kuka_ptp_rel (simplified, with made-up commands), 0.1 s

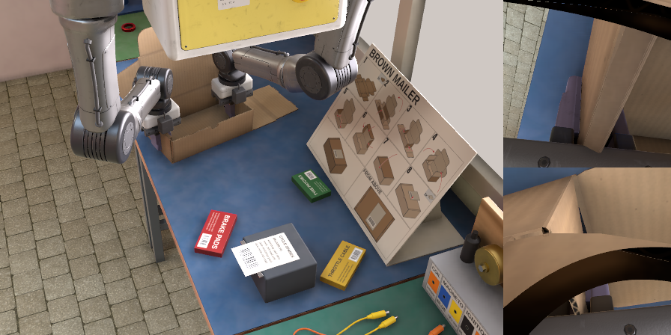R joints 6 0 -22 71 2 -76 12, 401 -110 878, 2 0 -100, 16 -99 0, 3. L joints 0 6 -31 82 4 -79 44, 336 100 885, 0 1 -100, 23 -97 -1, 14. Torso joints 667. Base. Camera -941 334 1916, 71 -26 -66, -35 -94 0

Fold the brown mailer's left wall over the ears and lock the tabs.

R: PTP_REL {A1 -0.10, A2 -0.02, A3 -0.03, A4 0.01, A5 -0.02, A6 0.05, A7 0.03}
R: GRIP(0.0)
L: PTP_REL {A1 0.10, A2 0.09, A3 0.13, A4 0.28, A5 0.14, A6 -0.37, A7 -0.13}
L: GRIP(24.2)
